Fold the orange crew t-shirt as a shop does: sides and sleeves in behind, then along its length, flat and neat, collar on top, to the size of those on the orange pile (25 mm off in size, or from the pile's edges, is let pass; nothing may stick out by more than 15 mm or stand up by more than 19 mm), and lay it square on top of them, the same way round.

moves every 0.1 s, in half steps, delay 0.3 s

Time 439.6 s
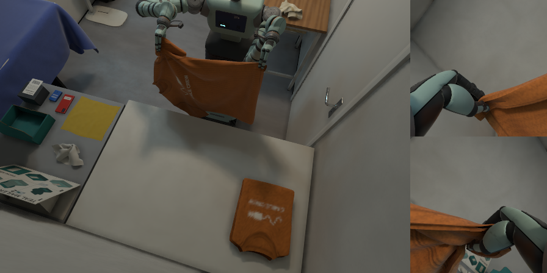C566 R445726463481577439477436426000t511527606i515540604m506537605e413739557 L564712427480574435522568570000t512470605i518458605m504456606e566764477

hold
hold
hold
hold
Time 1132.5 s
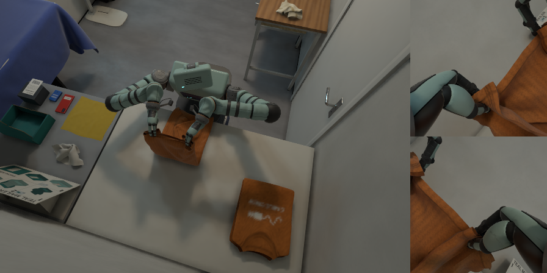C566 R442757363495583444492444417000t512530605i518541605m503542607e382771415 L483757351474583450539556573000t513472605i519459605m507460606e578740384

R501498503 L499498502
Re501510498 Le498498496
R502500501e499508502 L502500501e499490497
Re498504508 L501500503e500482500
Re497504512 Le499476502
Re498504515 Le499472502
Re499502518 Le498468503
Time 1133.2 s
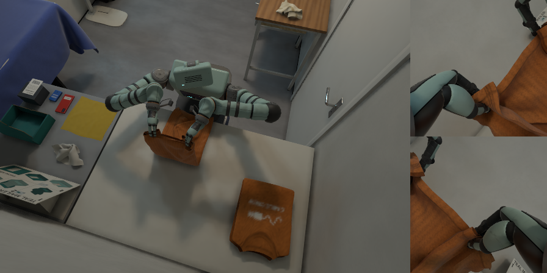C566 R442758362495583444492444417000t512530605i518541605m503542607e382771416 L483758350474583450539556573000t513472605i519459605m507460606e578739385

Re498500520 Le496468502
Re499498522 Le496470500
R501498503e499496522 L501498503e496470500
R501496503e500496521 Le495474501
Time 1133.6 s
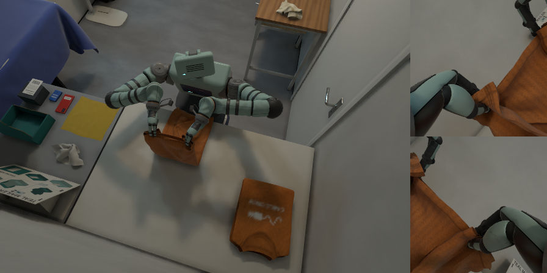C566 R442758363495583444493444417000t512530605i518541605m503542607e382770419 L483758351474583450539556573000t513472605i519459605m507460606e578732386

Re500498516 L501496503e496480500
R501496503e499498513 Le496484500
Re499498509
hold
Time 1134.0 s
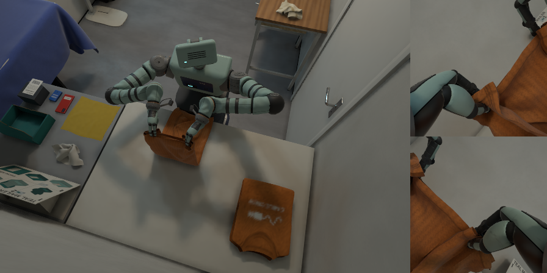C566 R442757363495583444493444417000t512530605i518541605m503542607e382768424 L483758351474583450539556573000t513472605i519459605m507460606e578725387

hold
hold
hold
R501494503 L501494503
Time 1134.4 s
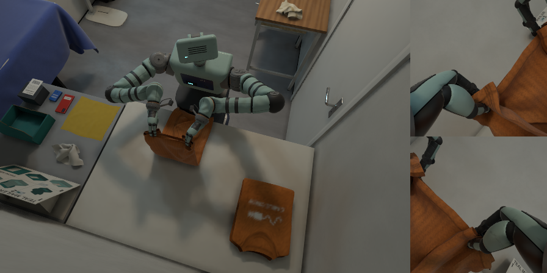C566 R442758363495583445493444417000t512530605i518541605m503542607e382767426 L483758351474583450539556573000t513472605i519459605m507460606e577722387

R499494502 L500494500 B499500500
R498496499 B498500500
R499496497498500499500 L498496499 B497500500
R499494497 L498496496 B496500500
R499494495 L499496495 B495500500
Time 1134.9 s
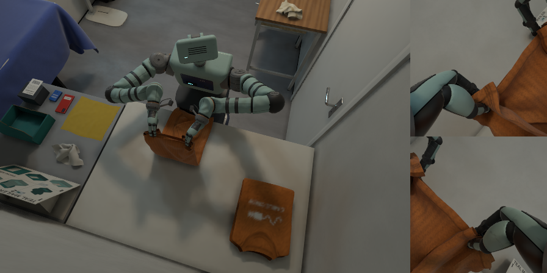C566 R442757362495583444493444417000t512530605i518541605m503542607e382767426 L483758350474583450539556573000t513472605i519459605m507460606e578722387

R498496492 L500496493 B494500500
R498496492 L499496490 B494500500
R498496492 L497494489 B493500500
R496496486 L495496488 B492500500
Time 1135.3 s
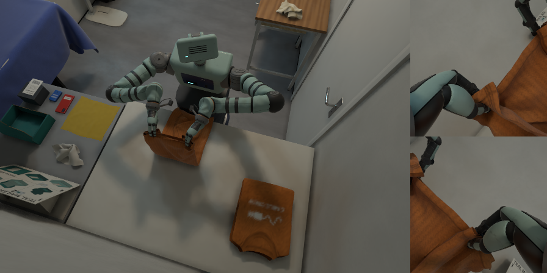C566 R442757362495583444492444418000t512530605i518541605m503542607e383767428 L483758351474583450539556573000t513472605i519459605m507460606e578723388

R496496486 L495496488 B491500500
R496496486 L495496485 B490500500
R495496485 L496496484 B490500500
R494496483 L496496484 B489500500
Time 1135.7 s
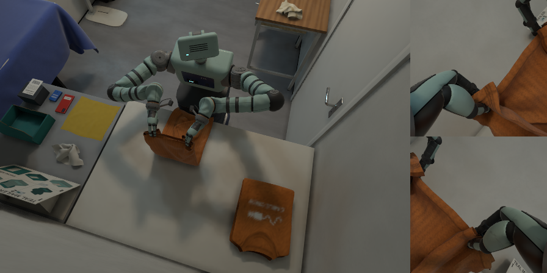C566 R442757362495583444492444418000t512530605i518541605m503542607e384768430 L483758350474583450539556573000t513472605i519459605m507460606e578723390

R495496481 L495496481 B488500500
R495496481 L493496480 B488500500
R495496481 L493496480 B488500500
R492496477 L494496478 B487501500
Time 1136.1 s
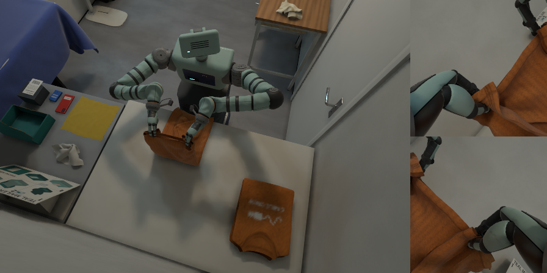C566 R442757363495583444492444418000t512530605i518541605m503542607e386769434 L483758351474583450539556573000t513472605i519459605m507460606e578724394

R492496477 L493496475e488504493 B486501500
R494496478 L493496475e483502493 B485500500
R492496477 L492494477497500501500 B485500500
R491496476 L492496477 B485500500
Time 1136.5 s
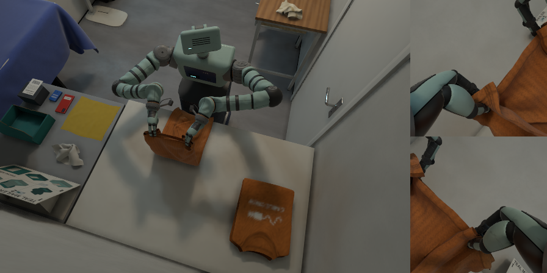C566 R442757362495583444492444417000t512530605i518541605m503542607e389769438 L483758351474583451539556573000t513472605i519459605m507460606e578726397

R493496473 L493498473 B485500500
R493496473 L491496472 B484500501
R493496473 L493496473 B484500500
R492494474 L493496475 B484500500
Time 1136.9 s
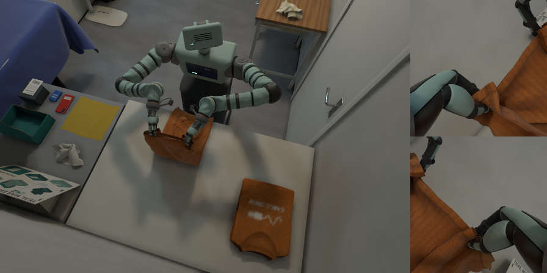C566 R442757363495583444492444418000t512530605i518541605m503542607e392770444 L483757351474583450539556573000t513472605i519459605m507460606e577726402

R491496472 L491496472 B483500500
R491496472 L491496472 B483500500
R493496473 L493496473 B483500500
R491496472 L492496470 B483501500
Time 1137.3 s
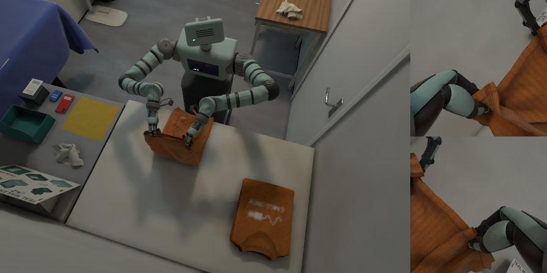C566 R442757363495583444492444417000t512530605i518541605m503542607e396770449 L483758351474583450539556573000t513472605i519459605m507460606e577728408

R491496472 L492496470e476502493 B483501500
R494496471 L493496473 B483500500
R493496473 L491494472 B483500500
R490496473 L491494472 B483500500
